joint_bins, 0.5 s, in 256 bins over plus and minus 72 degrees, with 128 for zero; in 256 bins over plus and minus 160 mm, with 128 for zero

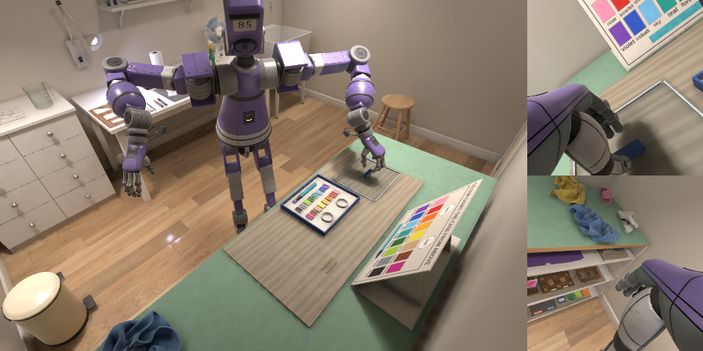R joints 85 116 -80 135 -122 52 -121, 312 -451 187, 0 0 -100, 91 -43 0, 96, tips 15 -12 123, 21 106 124, 4 106 125, -13 107 122. L joints 78 97 -93 122 31 -48 84, 362 449 68, 1 0 -100, -87 -49 -1, 32, tips 15 -23 125, 24 -70 125, 6 -71 126, -10 -40 66. Torso joints 494. Base. Camera 1157 -237 854, -73 19 -65, 28 96 -3

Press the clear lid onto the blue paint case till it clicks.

128 128 128 128 128 128 128 255 128 128 128 128 128 128 128 128 128 128 128 128 123 122 124 122 118 132 137 87 128 128 128 128 128 128 128 128 128 128 128 128 128 128 128 128
